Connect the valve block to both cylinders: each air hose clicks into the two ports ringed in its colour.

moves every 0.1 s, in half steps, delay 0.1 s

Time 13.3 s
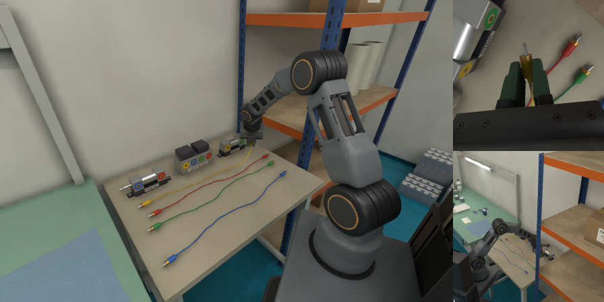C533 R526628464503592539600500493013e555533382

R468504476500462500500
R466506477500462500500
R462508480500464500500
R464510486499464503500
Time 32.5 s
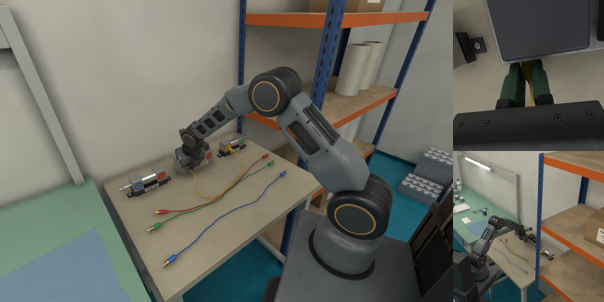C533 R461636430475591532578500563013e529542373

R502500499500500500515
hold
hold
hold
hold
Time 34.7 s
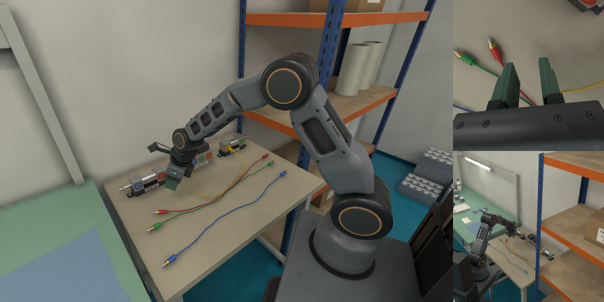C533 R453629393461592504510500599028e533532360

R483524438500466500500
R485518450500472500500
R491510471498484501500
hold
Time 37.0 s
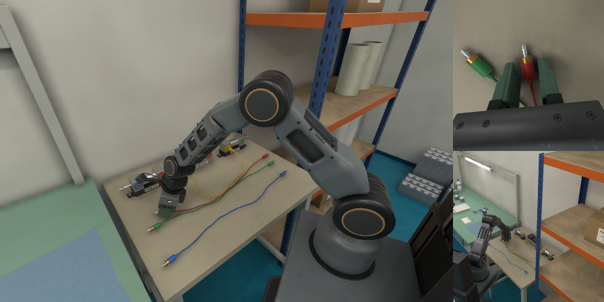C533 R447646380462592497490499600022e522541359

hold
hold
hold
hold
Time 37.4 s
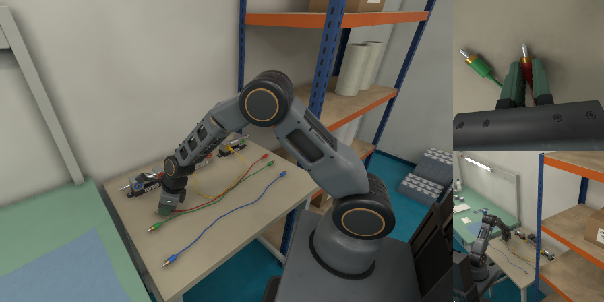C533 R447646380462592497490499600013e522541359

hold
R500484500500508500500
R500464500500516500500
R501448502500524500500
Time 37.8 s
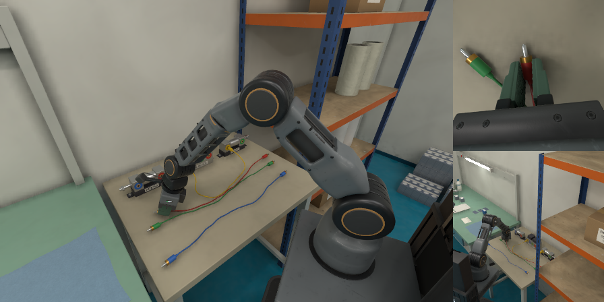C533 R447645380462592497492499600013e523540359

R501446504500532500500
R501450510500536500500
R501456516502538499500
R501464531502538499500
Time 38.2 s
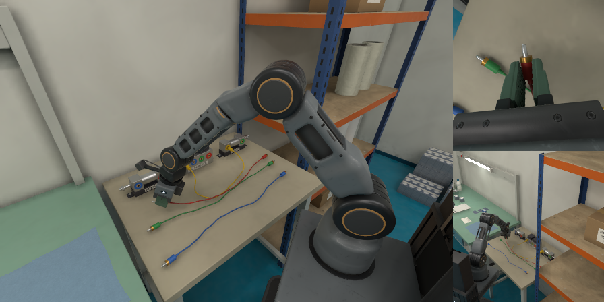C533 R447634381461592505513500599013e528535355

R502474541500538500500
R505486551500538500500
R506494555500538500500
R506502555500538500500
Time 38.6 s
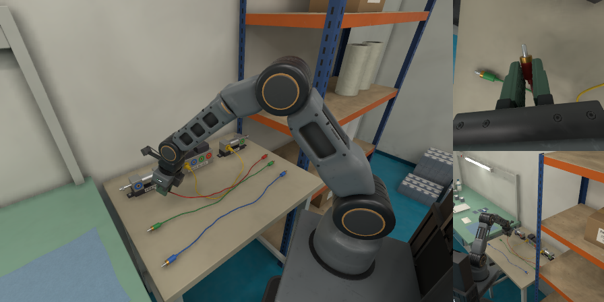C533 R447628389464592516539500592013e529533356

R504510553500538500500
R498520549502538499500
R493526544502538499500
R488530535500534500500
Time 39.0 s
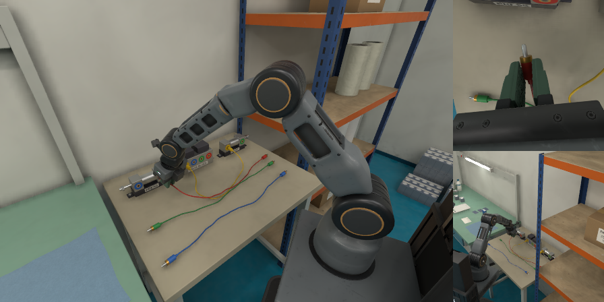C533 R448630400470592524563500578013e527537359

R485528528500530500500
R490518516500518500500
hold
hold
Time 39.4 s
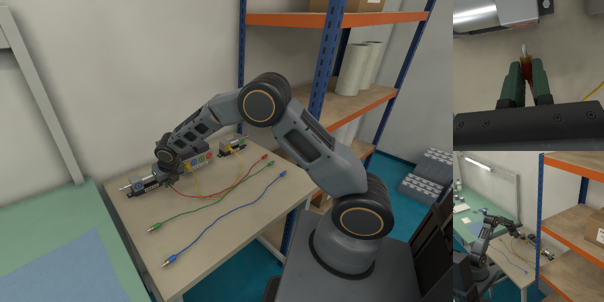C533 R445636406476592530577500564013e522543362

hold
R493502511500502500500
R486502521
R484504522
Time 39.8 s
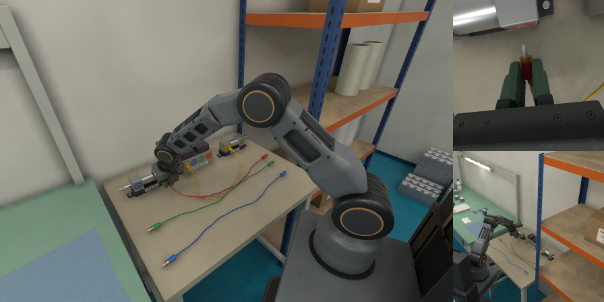C533 R445636406476592530578500563013e521543362

R487500519
R488500516
R488500516
R485498519
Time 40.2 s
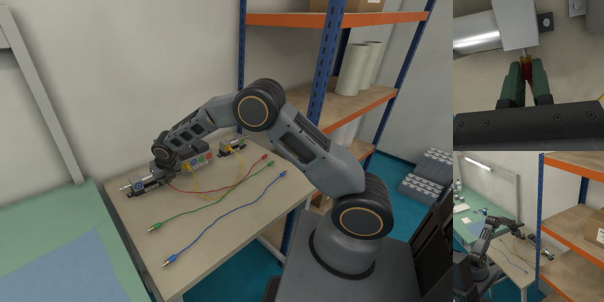C533 R442636410476592530578500563013e519547364

R482498522
R483496520
R482498522
R484498522
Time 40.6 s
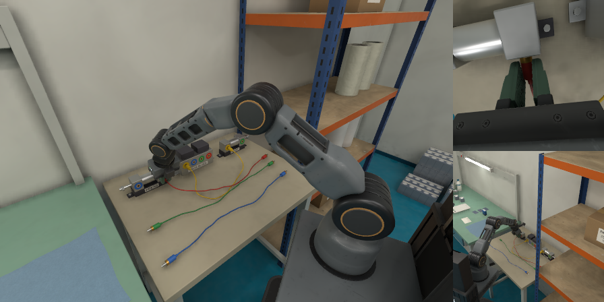C533 R441636412478593529578499563013e518549366

R485496519
R484496522
R482496522
R482496524
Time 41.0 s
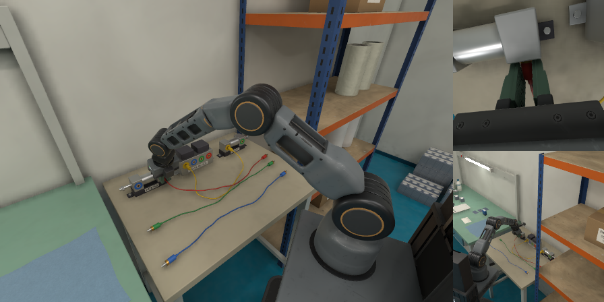C533 R440636412478593528578499563013e518550366

hold
R490498514
R495498506
R501500502
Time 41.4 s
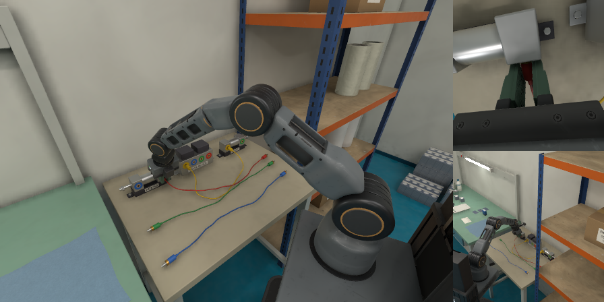C533 R440636412478593528578499563013e518550366

R502500499
R501500497
hold
hold
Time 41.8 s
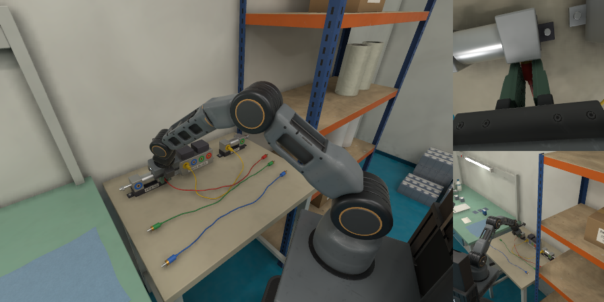C533 R440636412476592530578500563013e518548365

R501500497500500500515
hold
hold
hold
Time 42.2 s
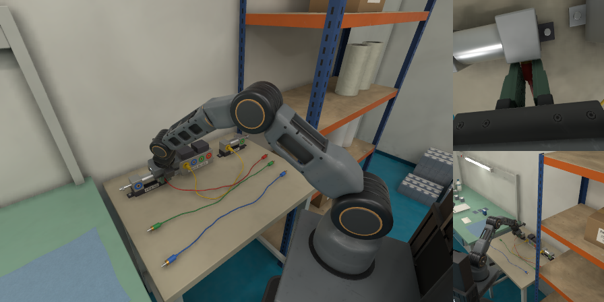C533 R440636412476592530578500563013e519548365

hold
R503500501
hold
hold
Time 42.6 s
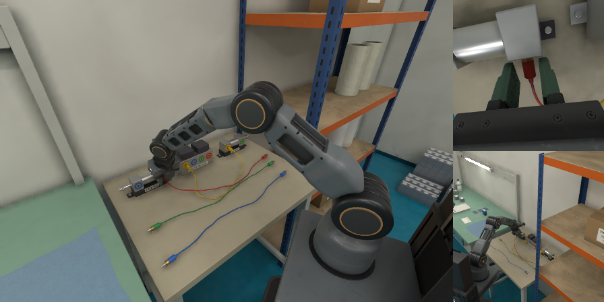C533 R440636412476592530578500563028e519548365

hold
R507476496502510499500
R519452494502520499500
R544446505500530500500
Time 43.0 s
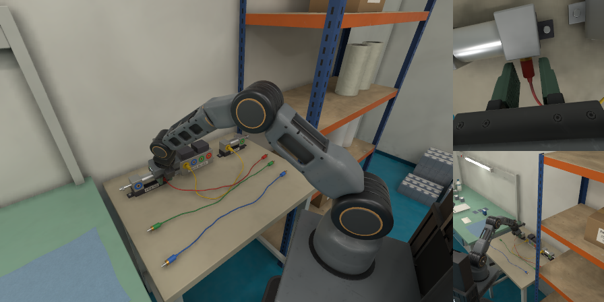C533 R441635412477592531579500561028e519547365

R568460525500536500500
R588478540500538500500
R598488547500538500500
R602496552500540500500
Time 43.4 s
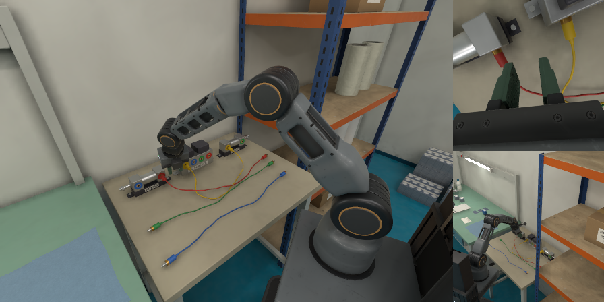C533 R454626416484592535591500540028e527539363

R603498554500540500500
R604498552499538498500
R604498552499538498500
R602502552502538499500
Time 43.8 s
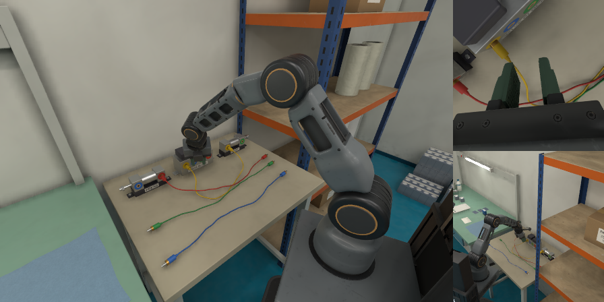C533 R475626427494592538599501514028e536533366

R602504552502540499500
R601508550500540500500
R603508550499538498500
R601512550499538498500
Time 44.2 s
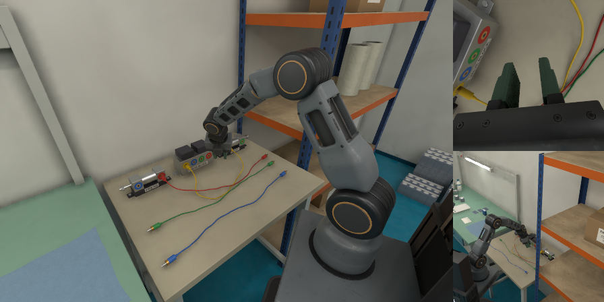C533 R497626438505592538599501485028e543531370

R601514550500538500500
R601516548500538500500
R601516548500538500500
R599516551499538498500
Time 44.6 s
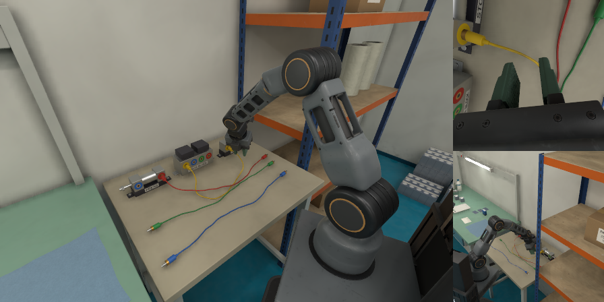C533 R518629449515593535591501459028e549532376

R594518548501536497500
R581514540502532499500
R561510529500524500500
R532504515500512500500
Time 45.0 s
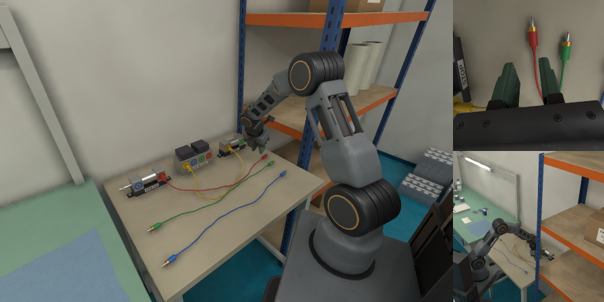C533 R537633459524592530577501437028e554535383

R510502505
hold
hold
R501516504
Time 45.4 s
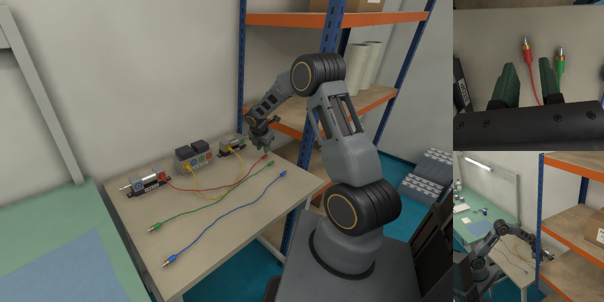C533 R542633461525593528574501433028e555535385

R502532508
R503544510499502498500
R503542510
R502538506
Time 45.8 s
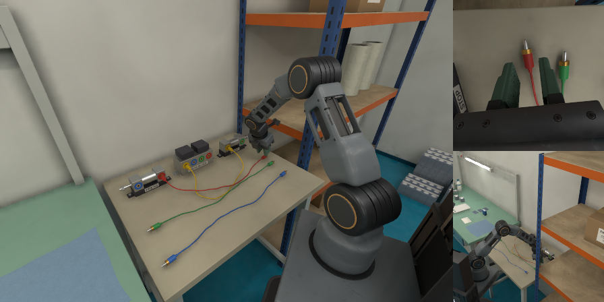C533 R542639462526592528574500432028e554539388

R503530501
R500520500
R500512500
hold
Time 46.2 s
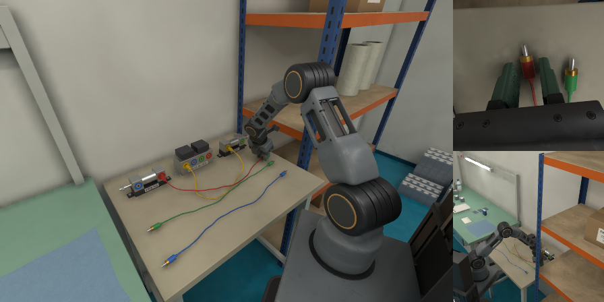C533 R542645463526592528573500432028e553542391

R500502500500500500472
hold
hold
hold
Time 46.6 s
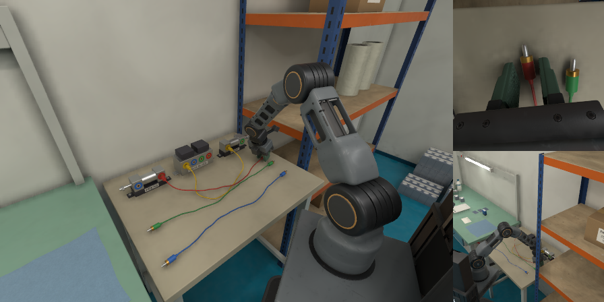C533 R542646463526592528573500432027e553542392

hold
hold
hold
hold
R500480500500492500500
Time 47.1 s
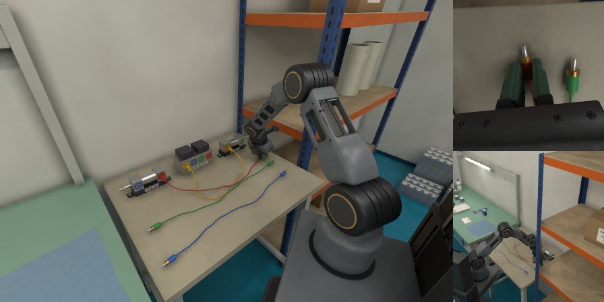C533 R542646463526592528573500432013e553542392

R500456500500484500500
R496438499500474500500
R491438497498466501500
R477448493498462501500
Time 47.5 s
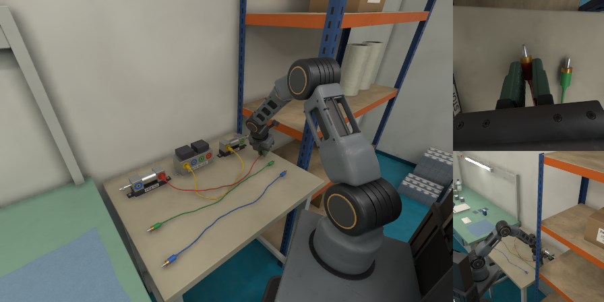C533 R542638463523592531580500440013e555538388

R464462484500462500500
R449478476500462500500
R441486470500462500500
R436492468498462501500
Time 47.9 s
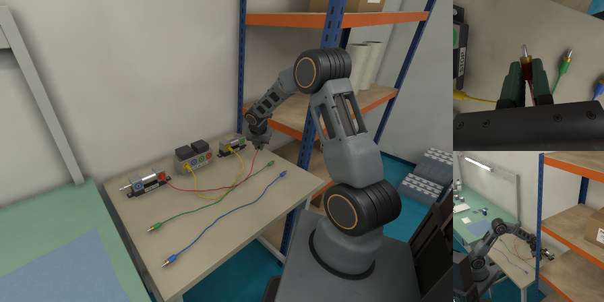C533 R535630460514592536593500464013e556532381

R436494468498462501500
R437496467498460501500
R437496467501462502500
R435498466501462502500
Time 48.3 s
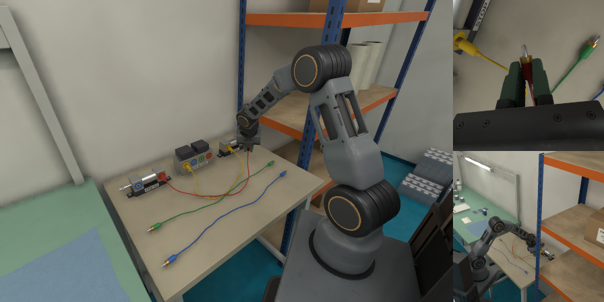C533 R522628453504593538600499492013e553530376

R435502466500462500500
R436504468498460501500
R436506468498462501500
R435506466498462501500
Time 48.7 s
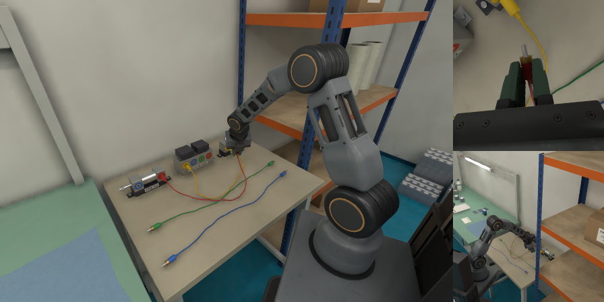C533 R508628445493592537598499520013e550529373

R436508468500462500500
R440514476501460502500
R446522489499462503500
R458530505498466501500
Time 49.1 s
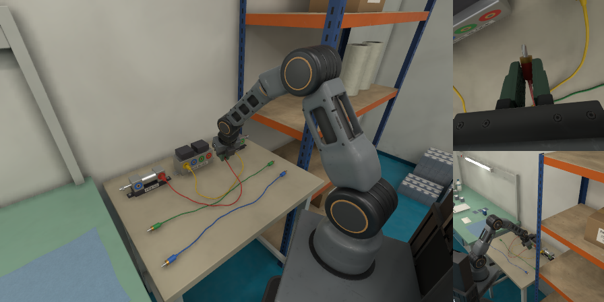C533 R495630439483593534589499546013e546531372

R469532514500470500500
R485522513500482500500
hold
hold
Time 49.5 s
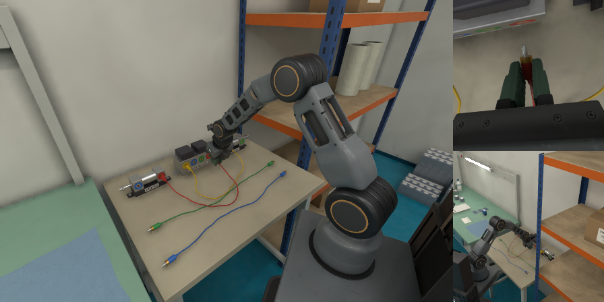C533 R488636441477593530578499563013e542535377

hold
R493500511501500502500
R486500523
R485502526
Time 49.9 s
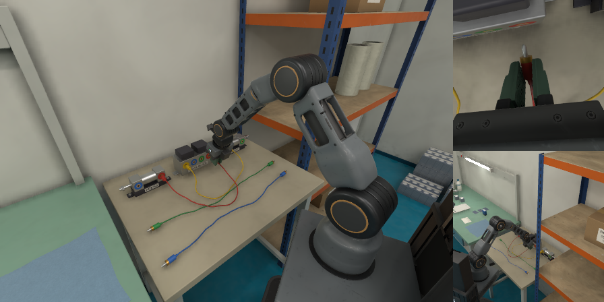C533 R488636441476592530578500563013e542536377

R486500521501502502500
R488500516
R488498516
R485498519
